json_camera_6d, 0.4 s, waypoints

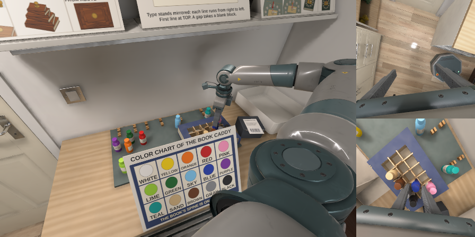R 199 14 828, -1 74 67, 42 -61 67, 40. L -656 401 93, 0 74 67, 71 -47 53, 128. Base. Head -45 42. Camera 694, 0 -74 -67
{"right": {"position": [0.199, 0.014, 0.828], "rotation": [-0.906, -0.289, 0.308, 0.423, -0.607, 0.673], "gripper": 0.040}, "left": {"position": [-0.656, 0.401, 0.093], "rotation": [-0.707, -0.472, 0.526, 0.707, -0.473, 0.526], "gripper": 0.128}, "base": [0.000, 0.000, 0.000], "head": [-0.786, 0.732]}

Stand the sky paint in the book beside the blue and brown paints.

{"right": {"position": [0.124, -0.035, 0.823], "rotation": [-0.906, -0.289, 0.309, 0.423, -0.606, 0.674], "gripper": 0.040}, "left": {"position": [-0.656, 0.402, 0.093], "rotation": [-0.707, -0.472, 0.526, 0.707, -0.473, 0.525], "gripper": 0.128}, "base": [0.000, 0.000, 0.000], "head": [-0.785, 0.732]}
